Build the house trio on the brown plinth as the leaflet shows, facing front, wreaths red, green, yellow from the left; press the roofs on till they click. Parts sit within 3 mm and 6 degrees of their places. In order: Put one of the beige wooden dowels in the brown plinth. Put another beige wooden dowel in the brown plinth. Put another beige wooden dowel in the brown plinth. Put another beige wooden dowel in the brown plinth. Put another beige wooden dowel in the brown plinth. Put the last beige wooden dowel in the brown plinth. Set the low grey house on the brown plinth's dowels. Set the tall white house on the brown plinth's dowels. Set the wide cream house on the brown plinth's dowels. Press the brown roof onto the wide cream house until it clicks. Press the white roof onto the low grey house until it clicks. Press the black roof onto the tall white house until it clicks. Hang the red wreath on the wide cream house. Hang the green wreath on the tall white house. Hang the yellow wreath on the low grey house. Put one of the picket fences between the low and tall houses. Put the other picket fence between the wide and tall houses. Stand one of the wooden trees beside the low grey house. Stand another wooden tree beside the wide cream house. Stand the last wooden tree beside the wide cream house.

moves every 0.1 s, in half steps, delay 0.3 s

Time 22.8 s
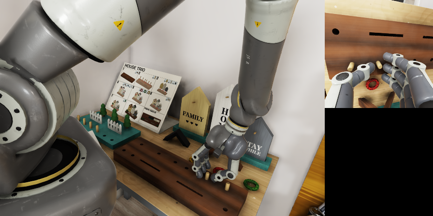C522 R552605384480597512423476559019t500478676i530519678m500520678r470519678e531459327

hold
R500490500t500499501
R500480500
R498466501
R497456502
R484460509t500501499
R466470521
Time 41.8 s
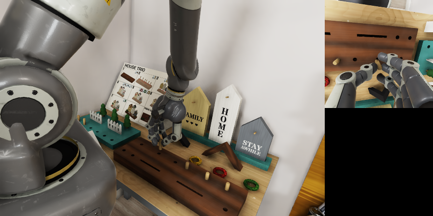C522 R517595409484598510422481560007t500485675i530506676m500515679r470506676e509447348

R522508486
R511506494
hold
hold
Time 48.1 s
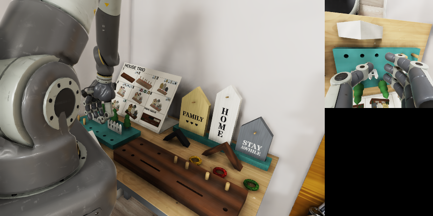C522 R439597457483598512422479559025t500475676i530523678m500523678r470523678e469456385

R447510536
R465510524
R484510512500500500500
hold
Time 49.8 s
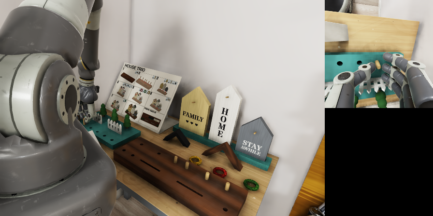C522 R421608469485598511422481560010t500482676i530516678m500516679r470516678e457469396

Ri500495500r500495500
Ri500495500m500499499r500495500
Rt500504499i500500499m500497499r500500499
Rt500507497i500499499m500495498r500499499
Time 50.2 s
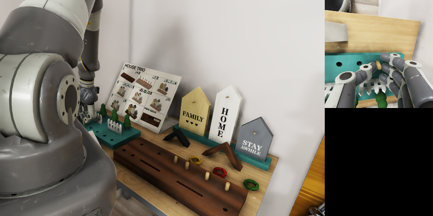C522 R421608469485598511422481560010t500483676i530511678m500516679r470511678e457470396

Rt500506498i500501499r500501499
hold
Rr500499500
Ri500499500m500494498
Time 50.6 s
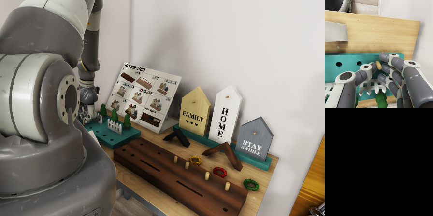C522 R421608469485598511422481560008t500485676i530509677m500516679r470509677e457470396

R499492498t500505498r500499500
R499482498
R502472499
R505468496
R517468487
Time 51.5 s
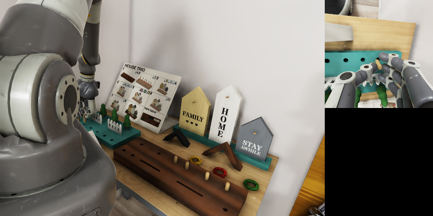C522 R425600466485598512422481560008t500485676i530508677m500516679r470508677e459463391

R585490443496500501500t500507497i500499499r500499499
R590492444m500492497
R593494444497500500500t500508497i500498499m500491497r500498499
R592494445497500500500
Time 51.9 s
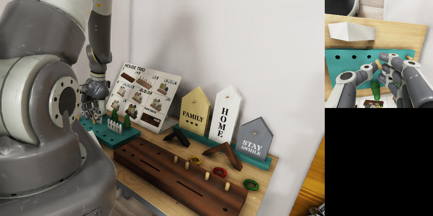C522 R442596454485598510422481559007t500486676i530508677m500516679r470508677e469455383

R592494450
R594498451
R595498453m500490497
R595500450
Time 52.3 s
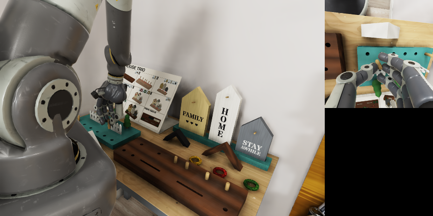C522 R462595442485598509422482560007t500486675i530506676m500516679r470506676e481450374

R594500451
R592502450500500500500
R593502447e538494464
R589506445502500499500
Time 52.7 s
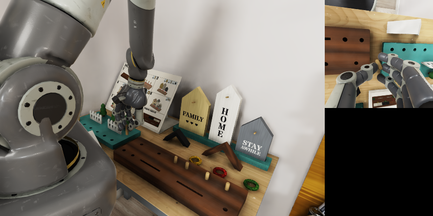C522 R483595432484598509422482560007t500486675i530506676m500516679r470506676e492447366

R582506450
R570508457502502499500
R555510463
R536510475500500500500
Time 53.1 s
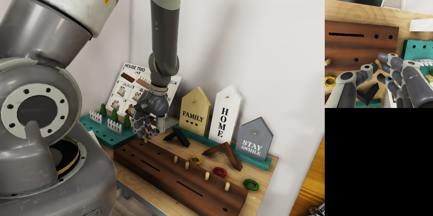C522 R503596420484598511422481559007t500486675i530506676m500516679r470506676e501447358

R519508485
R508504494
hold
hold
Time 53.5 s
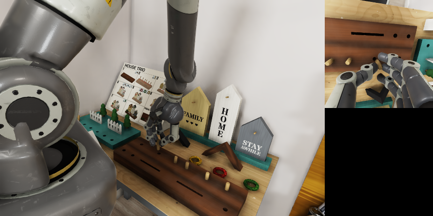C522 R512598414484598511422481560007t500486675i530506676m500516679r470506676e506448354

hold
R501502502
R500504500501500502500
hold
R502502499502500503500
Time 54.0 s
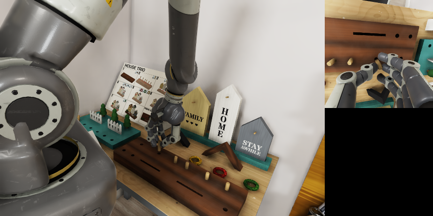C522 R512598414485598511422481560007t500486675i530506676m500516679r470506676e506448354

R503502500m500489496
R504504499501500504500
hold
R502504499502500503500
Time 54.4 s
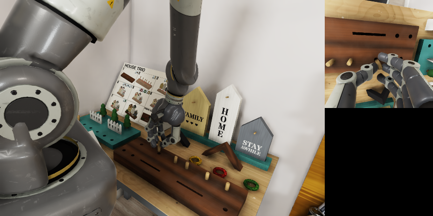C522 R512598414483598512422479559007t500486675i530506676m500516679r470506676e508449353

hold
R500504500501500502500
R502504499500500503500
R502508499
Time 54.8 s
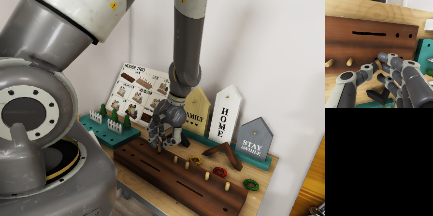C522 R512599414480597513423476559007t500486675i530506676m500516679r470506676e511450352

R502512499501500502500
R500512500
R499510498
R500506500
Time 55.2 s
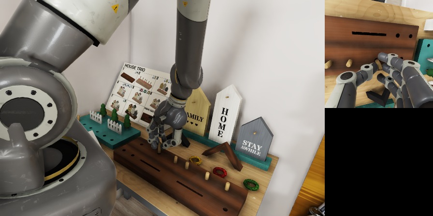C522 R513601414479597513423475559007t500486675i530506676m500516679r470506676e513451353

hold
hold
hold
R500506500
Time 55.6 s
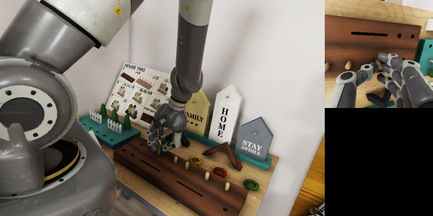C522 R512603414479597514423475559007t500486675i530506676m500516679r470506676e514452353

R500512500
R500514500
R500512500t500505498m500491497
R500508500t500502499m500497499
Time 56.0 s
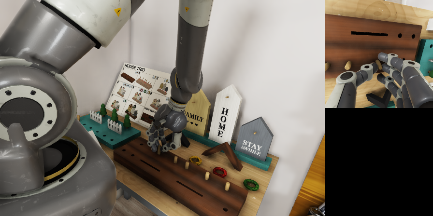C522 R513604414479597514423475559007t500486675i530506676m500516679r470506676e514453354

R500502500t500499500i500501500m500501500r500501500
Rt500498500i500503500m500502500r500503500
Rt500496500i500504500m500503500r500504500
Rt500495500i500505500m500504500r500505500
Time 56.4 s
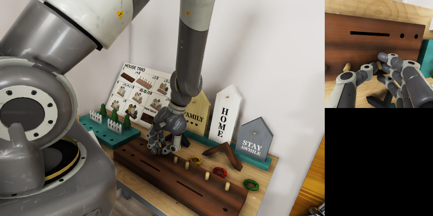C522 R512606414479597514423475559008t500486676i530506676m500517679r470506676e515454355

Rt500492500i500509501m500504499r500509501
Rt500492500i500509501m500501499r500509501
Rt500492501i500507502m500499499r500507502
Ri500504501r500504501
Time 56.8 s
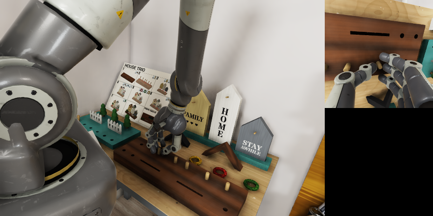C522 R512605414479597514423475559016t500482675i530512676m500521679r470512676e515454355

Rt500494501
hold
Rt500495502
Rr500501500
hold
R500502500t500496502
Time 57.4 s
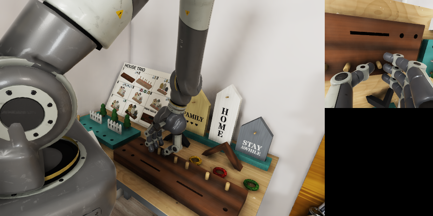C522 R512605414479597514423475559020t500477675i530519678m500521678r470520678e515454355

R500494500
R502482499t500497502
R500466500t500501500
R496456501t500504499
R484460509
R469468519499500498500
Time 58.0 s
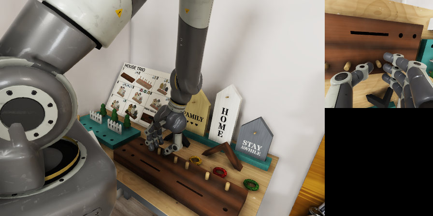C522 R513602414479597514423475559024t500474677i530519678m500520678r470520678e513451352

R447478533
R428484545
R417492553
R411498558
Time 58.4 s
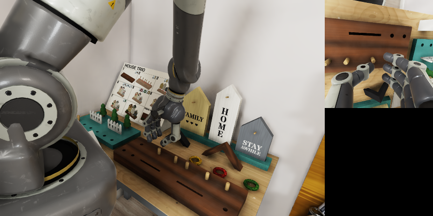C522 R508594417480597514423476559020t500477676i530519678m500520678r470520678e506447352

R408502560
R408504558t500497500i500504500m500503500r500503500
R408504558e449510549
R410506556502500499500e446512548
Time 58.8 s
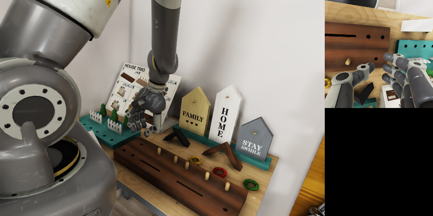C522 R489593429480597513423476559020t500477676i530519678m500520678r470520678e497447362

R409506559e451514548
R409506559r500501500e451518548
R408506558
R408504558
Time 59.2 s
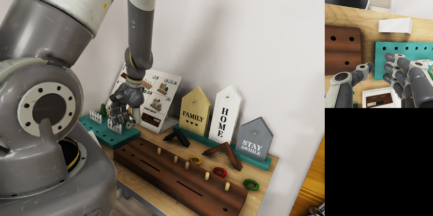C522 R466594443481597513423477559025t500475676i530523678m500523678r470523678e486450373

R410504556500500497500
R408504555
R406504554499500498500
R408504555499500498500
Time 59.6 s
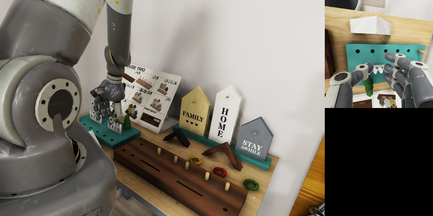C522 R448595455481597513423477559026t500474676i530523678m500523678r470523678e474455383

R410508554500500497500
R413510551
R426510544500500497500
R443510534
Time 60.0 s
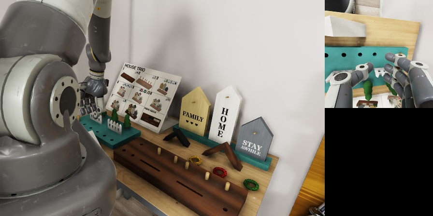C522 R426597468483598511422480560026t500474676i530523678m500523678r470523678e460463391

R461512522
R481510512
R494506505
hold
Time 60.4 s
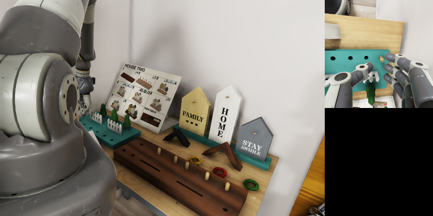C522 R413599476484598511422481560026t500474676i530523678m500523678r470523678e451470396

hold
hold
R502506499
R502516499t500505500i500497500m500495500r500496500
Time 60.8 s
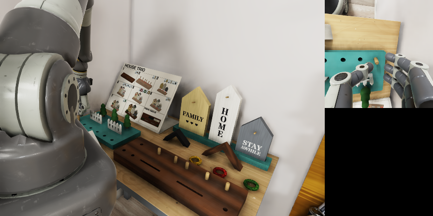C522 R411600477484598511422481560026t500474676i530523678m500523678r470523678e450471397

R500526500i500496500
R500530500t500505500m500495500r500496500
R500526500t500505500i500496500m500494500r500495500
R500518500t500505500i500496500m500495500
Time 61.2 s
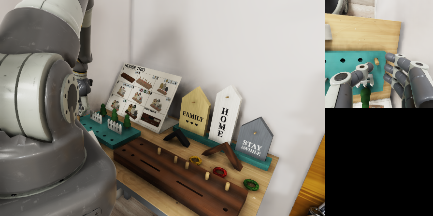C522 R411603477484598511422481560022t500476676i530522678m500521678r470522678e450473398

Rt500505500i500496500m500494500r500495500
Rt500505500i500496500m500494500r500495500
Rt500500499i500496500m500499499r500495500
R502500499t500499499i500496500r500495500
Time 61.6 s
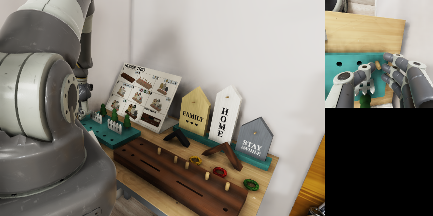C522 R411608477484598511422481560010t500482676i530517678m500515678r470517678e450475399

Ri500496500r500495500
Ri500496500r500495500
Ri500496500
Ri500496500
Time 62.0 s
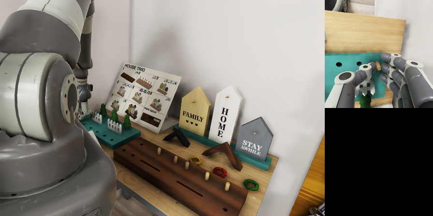C522 R411608477484598511422481560010t500482676i530513678m500515678r470511678e450475399

Rt500502500i500500499
Rt500506498i500499499m500497499r500498499
R500498500t500509496i500498498m500495498r500497498
R500490500i500498499r500497498
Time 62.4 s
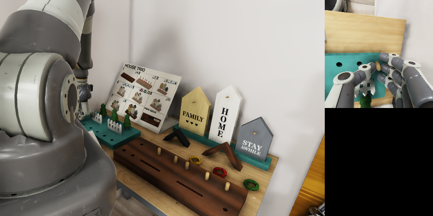C522 R411608477484598511422481560010t500481676i530508678m500515678r470507678e450475399

R500482500t500507497i500498499m500494498r500497499
R502472499t500506498m500493498
R505468496m500492498
R522466489499500498500i500499500
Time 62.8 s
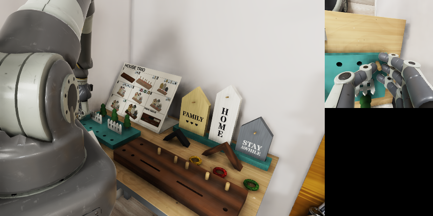C522 R411607477484598511422481560008t500485674i530507676m500516678r470504676e450474399

R542470476m500492497e517464477
R563472464e533456470
R579476455e546454468
R587480449m500492497e552456466
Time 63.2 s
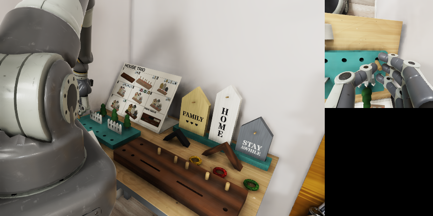C522 R415600475485598511422481560008t500485674i530506676m500516678r470503676e453468395

R590484446497500500500e553460464
R592488445e553466464
R594490446e554470462
R594490446498500501500e552472463
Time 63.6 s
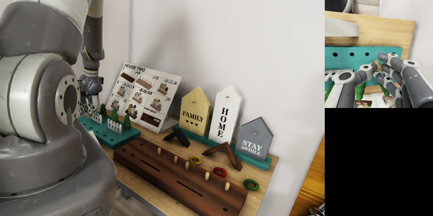C522 R432595465485598511422481560007t500485674i530506676m500516678r470503676e464458387

R592492445
R592496445
R593498444
R593500444
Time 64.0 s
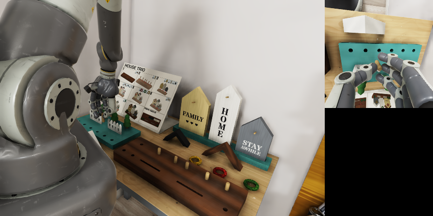C522 R453593453484598511422481560007t500485674i530506676m500516678r470503676e475451378

R593504444
R589506445
R584510448500500500500
R572514455
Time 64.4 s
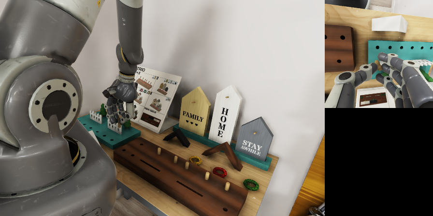C522 R476593439484598511422481560007t500485674i530506676m500516678r470503676e487448370

R555518466
R534518479
R517516489
R506510495
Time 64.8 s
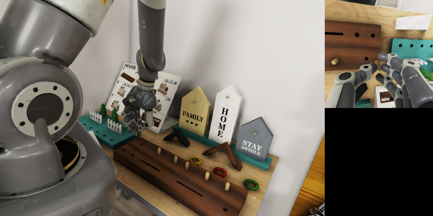C522 R490595430484598511422480560007t500485674i530506676m500516678r470503676e496448364

hold
Rt500505499m500491497
hold
hold
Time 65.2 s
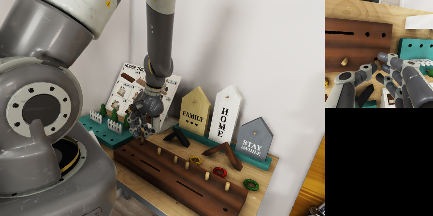C522 R494598428484598511422481560007t500485674i530506676m500516678r470503676e498449364

hold
R500500500501500502500
R500502500
R502504499503500500500
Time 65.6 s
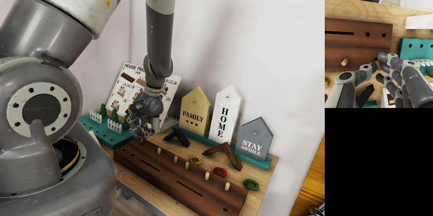C522 R494598428484598511422481560007t500484675i530506676m500515678r470503676e497449364

R500504500503500500500
R499502498502502503500
R502502499
R503504498504500502500
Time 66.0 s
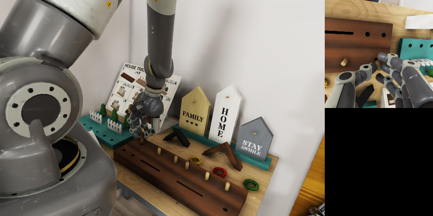C522 R494598428484598512422480559007t500484675i530506676m500515678r470503676e499449364

R500504500
R499504498503500500500
R499504498503500500500
R500504497502500503500t500506498i500499500m500490496r500499500
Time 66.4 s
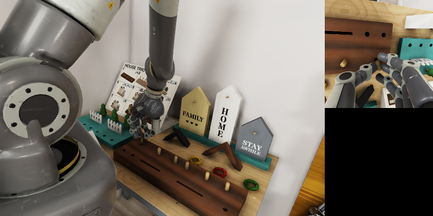C522 R494599428482597514423477559007t500484675i530506676m500515678r470503676e501450363

R502508499
R503512500
R500512500
R499508498
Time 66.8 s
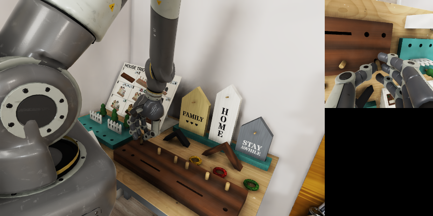C522 R494600427481597516423475559007t500484675i530505676m500515678r470502676e503451363

R499508498
hold
R498504501
hold
